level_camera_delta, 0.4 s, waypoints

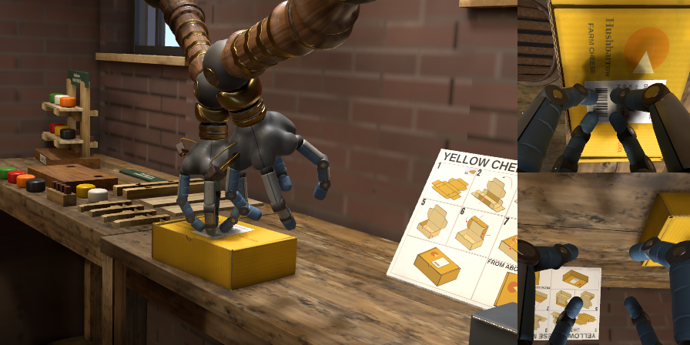R 60 258 1280, 38 85 37, -4 -38 92, 99, tips 0 -59 179, 60 0 179, 0 59 179, -59 0 179. L -84 354 1487, 1 100 2, 3 -2 100, 31, tips 0 26 180, 24 0 179, 0 -25 179, -25 0 179. Base. Camera 452, 1 16 99, 100 -4 0

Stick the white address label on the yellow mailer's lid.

R499499500500500500499t500500500i500500500m500500500r500500500 L480439527499500502550t500527500i529500500m500472500r472500500 B500500500
